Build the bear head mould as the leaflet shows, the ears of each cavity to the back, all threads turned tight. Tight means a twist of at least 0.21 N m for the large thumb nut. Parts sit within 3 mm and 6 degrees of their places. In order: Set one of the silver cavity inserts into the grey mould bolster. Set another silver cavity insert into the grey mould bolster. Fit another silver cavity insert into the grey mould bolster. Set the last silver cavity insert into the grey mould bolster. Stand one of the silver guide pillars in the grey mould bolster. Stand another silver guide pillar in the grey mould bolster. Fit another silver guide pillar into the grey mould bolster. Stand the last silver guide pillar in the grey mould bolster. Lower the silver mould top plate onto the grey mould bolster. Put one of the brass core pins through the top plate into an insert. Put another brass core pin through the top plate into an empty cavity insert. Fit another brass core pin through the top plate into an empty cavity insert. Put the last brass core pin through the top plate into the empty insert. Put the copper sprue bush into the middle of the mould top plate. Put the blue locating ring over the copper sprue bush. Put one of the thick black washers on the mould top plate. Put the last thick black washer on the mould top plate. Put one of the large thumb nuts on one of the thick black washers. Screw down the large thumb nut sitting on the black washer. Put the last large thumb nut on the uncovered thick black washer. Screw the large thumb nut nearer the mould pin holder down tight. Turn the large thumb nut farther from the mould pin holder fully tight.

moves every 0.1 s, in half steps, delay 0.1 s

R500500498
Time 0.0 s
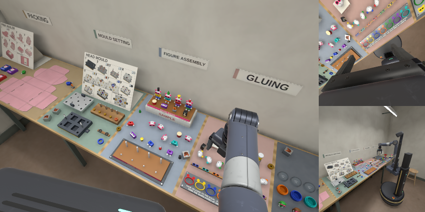C548 R560659330499600500567500426110e531582253

B501498501
B504492504
B508484508
B513477512
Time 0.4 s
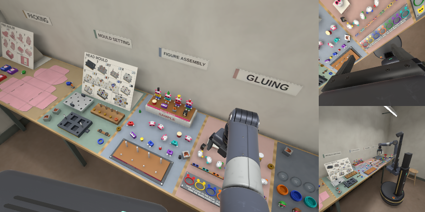C548 R561659330499600500568500426110e533582253

B517470516
B520463520
B523457523
B526452526
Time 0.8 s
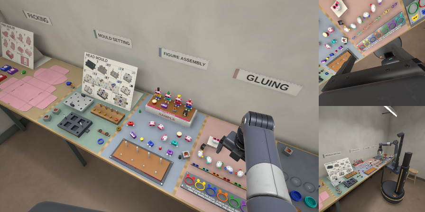C548 R571659327499600500571500430110e545582249

B529448528
B531445530
B532442531
B533441532
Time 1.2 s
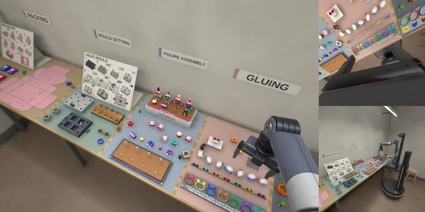C548 R587659323499600500577500437110e568582243

B534440533
B534440533
B533441532
B531444530
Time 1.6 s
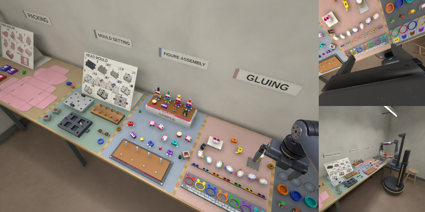C548 R606659321499600500583500445110e594582240

B529447528
B527451526
B524457523
B520463520
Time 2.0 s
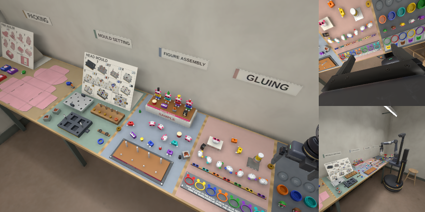C548 R623659320499600500588500452110e619582238

B516469517
B513476513
B509483509
B505490505
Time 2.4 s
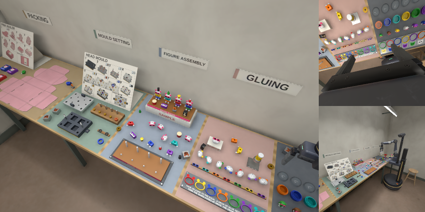C548 R632659320499600500590500456110e633582238

R499498498
hold
hold
hold
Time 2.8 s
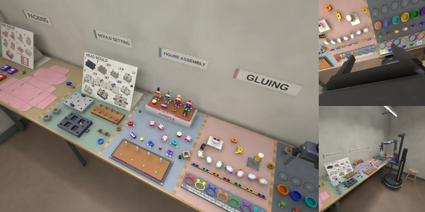C548 R632659320499600500590500457110e635582238

hold
R506500501500500500460
R510500509500502500460
R523500524500506500460
R537504542500510500460
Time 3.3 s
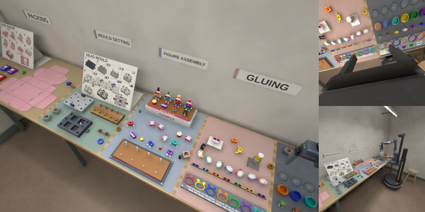C548 R634659322499600499590500455094e635582239

R558522561500514500464
R570542576500516500500
R577568584500518500500
R580588587502520499500
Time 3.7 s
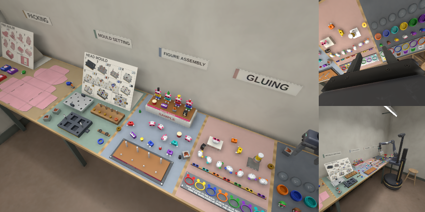C548 R647666337499600499584500446058e639586253

R582598589502520499500
R580598589502518499500
R580600589502518499500
R574600579502518499500
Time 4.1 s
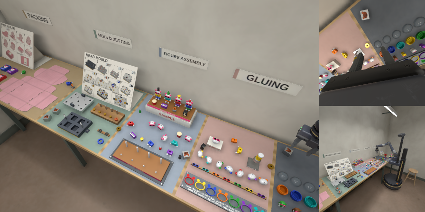C548 R664687357500600499575500434054e647600276

R559600565502516500500
R544596547502512500500
R526590529502506499500
R511578513
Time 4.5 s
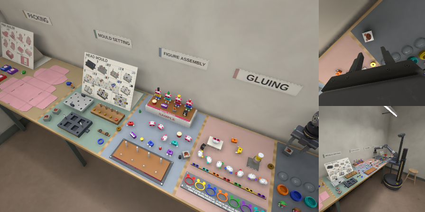C548 R677709370499600499568500426054e655620292

R503552505
R500524500
R500508498
R500502498
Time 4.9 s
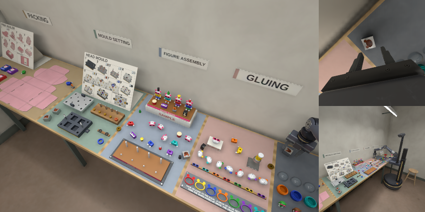C548 R677719371500600500568500426054e657627296

hold
hold
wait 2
R499496496
hold
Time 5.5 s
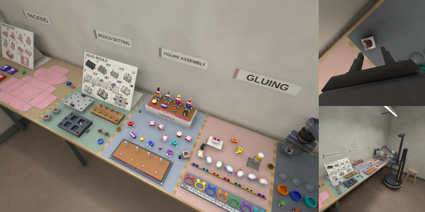C548 R677720371500600500568500426054e657627296

hold
R500498498
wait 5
R505498503500502500500
R512500509
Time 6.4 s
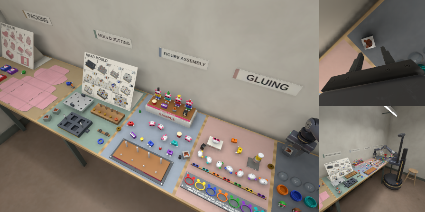C548 R677719371500600500568500426054e657627296

R517514516
R518526519
R513526513
R505520505
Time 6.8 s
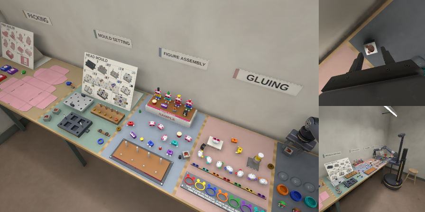C548 R680723375500600500567500426054e658633299

R500514500
R500508498
R500504498
hold
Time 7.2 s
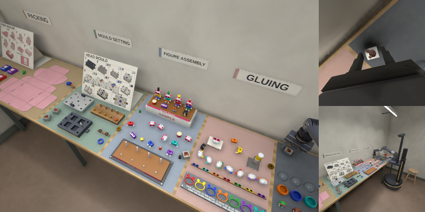C548 R681726376500600500567500426054e659636300

hold
R500498498500502500460
R500498498500502500460
R501498496500500500460
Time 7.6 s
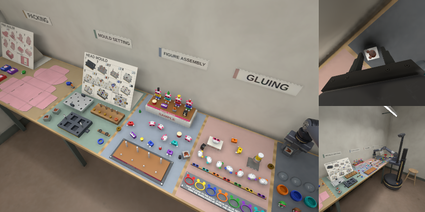C548 R681727376500600500567500425049e659636300

R501498496500500500461
hold
R500498498
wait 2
R500488498
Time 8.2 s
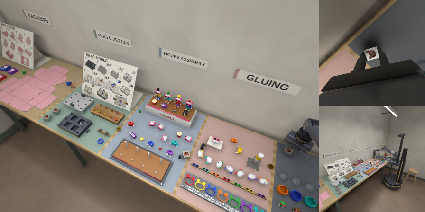C548 R681727375500600500566500425036e659636300

R500474498
R500442500
R500414498
R497400495500502500500
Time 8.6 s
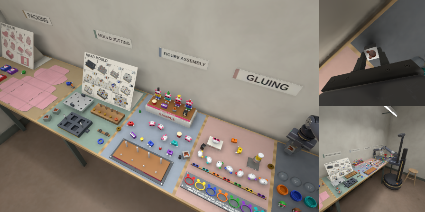C548 R681718376500600500566500425036e659634299

R487400493500506500500
R467410484500514500500
R445424473500524500500
R423452459500536500500
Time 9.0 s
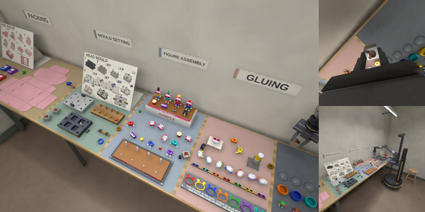C548 R676698373500600500560500420036e656623294

R405478451502544500500
R395492447502548500500
R390496443500550500500
R390496443500550502500
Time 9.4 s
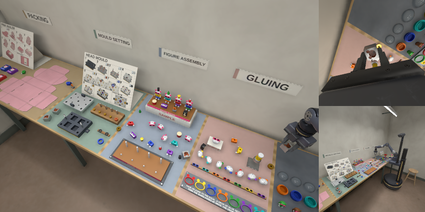C548 R654694363500600500530500405036e645608285

R392496446500550502500
R395496447500550502500
R399496447500548500500
R416496455500540500500
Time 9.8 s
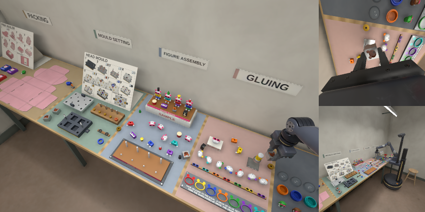C548 R631694351500600500493500400036e635600276

R438496467500530500500
R464496479501518502500
R484498488501508502500
R495498495
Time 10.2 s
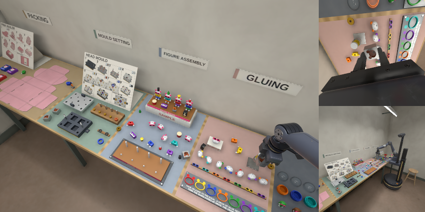C548 R619694345500600500474500404036e629596271

hold
hold
hold
B498504500
B494515499
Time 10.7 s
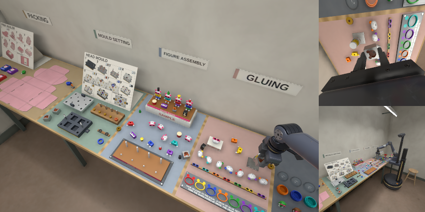C548 R618694345500600500473500404036e628596271

B488530498
B483541497
B480546497
B481543498
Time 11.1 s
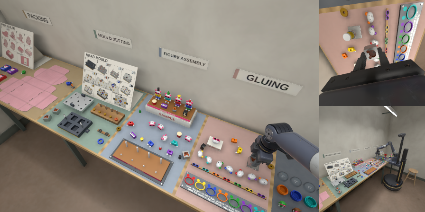C548 R607694346499600500473500404036e616596271

B486534498
B492520499
R506496499 B497507500
B500503500
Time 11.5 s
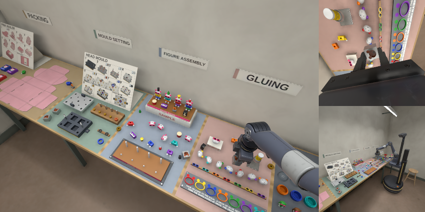C548 R590694347500600500472500404036e600596272

B500507500
B499514500
B498520500
B498524500
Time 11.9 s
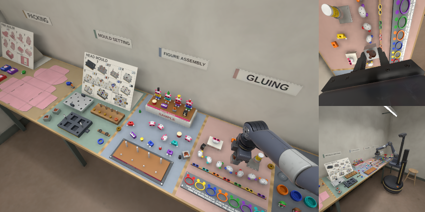C548 R588694348499600500472500404036e597596274

B498529501
B498533501
B498537500
B497541500
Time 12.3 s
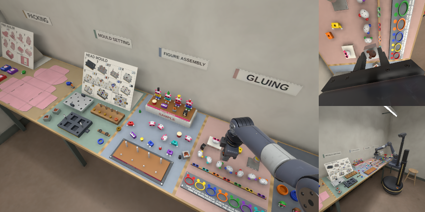C548 R576694353500600500472500404036e586596278

B496546501
B496550501
B497553501
B496556501
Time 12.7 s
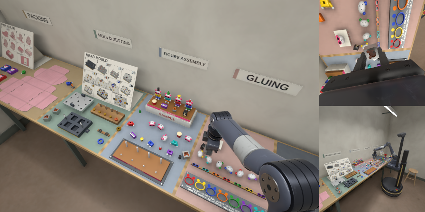C548 R557694360500600500473500404036e567596286

B496559500
B495562500
B495565501
B495567501
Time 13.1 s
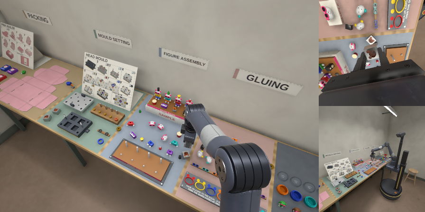C548 R533694370500600500473500404036e543596296

B495568501
B495570501
B495571501
B495573501
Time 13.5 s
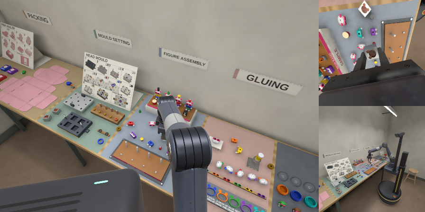C548 R504694381500600500473500404036e515596307

B495574501
B495574501
B495574501
B494573501
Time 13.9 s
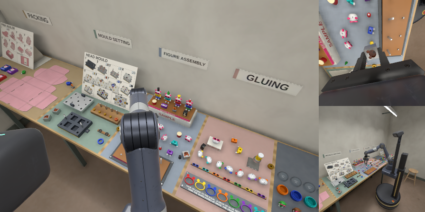C548 R474694393500600500473500404036e484596319

B494573501
B495572501
B495569501
B495568501
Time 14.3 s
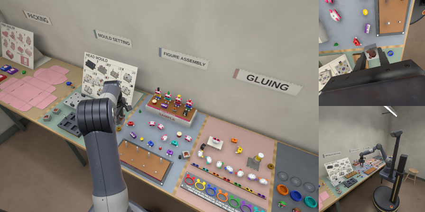C548 R443694405500600500474500404036e454596331

B495566501
B496564501
B496562501
B496558501
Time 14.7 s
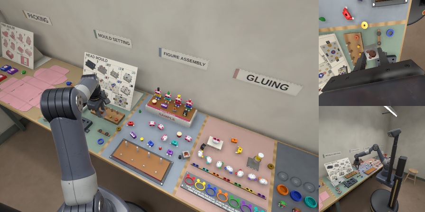C548 R416694416500600500474500403036e426596342

B496555500
B496551500
B496548501
B497544501
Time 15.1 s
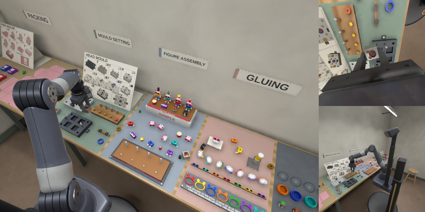C548 R392694425500600500474500403036e403596351

B497540500
B498536500
B498532501
B498526501
